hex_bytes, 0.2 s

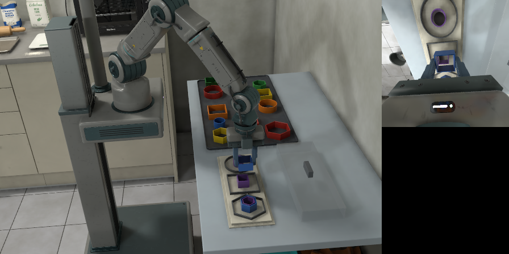R 122 856 1165, 0 100 0, 100 0 5, 45. Base. Camera 949, -3 52 85, 100 6 0

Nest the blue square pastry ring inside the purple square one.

7767C68928008008009D1800800800
